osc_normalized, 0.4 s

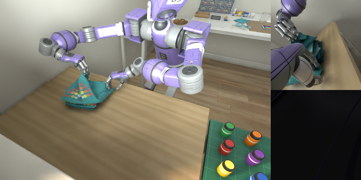R 513 -231 910, -18 32 -93, -44 82 37, 0, tips 15 34 124, 21 48 125, 5 49 127, -13 48 122. L 435 -103 805, 33 -17 -93, -45 83 -31, 26, tips 15 -27 124, 21 -68 126, 4 -68 125, -12 -68 122. Base. Camera 897 420 1404, -58 -45 -67, -61 79 -1

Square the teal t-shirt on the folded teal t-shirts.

[0.000, 0.000, 0.000, 0.000, 0.000, 0.000, 1.00, 0.000, 0.000, 0.000, 0.000, 0.000, 0.000, 0.000, 0.000, 0.000, 0.000, 0.000, 0.000, 0.001, -0.002, -0.024, 0.000, 0.000, 0.000, 0.46, -0.001, 0.004, 0.006, 0.000, 0.000, 0.000, 0.000, 0.000, 0.000, 0.000, 0.000, 0.000, 0.000, 0.000, 0.000]
